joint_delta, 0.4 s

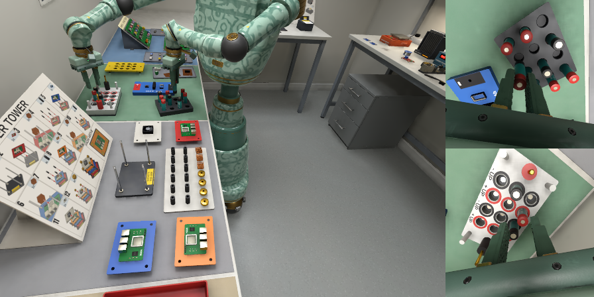R joints 67 45 -72 66 -134 98 -97, 541 -362 970, 1 4 -100, 100 -6 1, 32. L joints 70 -8 -95 90 101 -107 54, 304 -121 974, 1 -1 -100, 98 18 0, 17. Torso joints 440. Base. Camera 1085 573 1488, -67 -35 -65, -53 84 9

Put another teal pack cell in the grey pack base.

R407563641656670483541500 L455683633691426604404492 B500500500
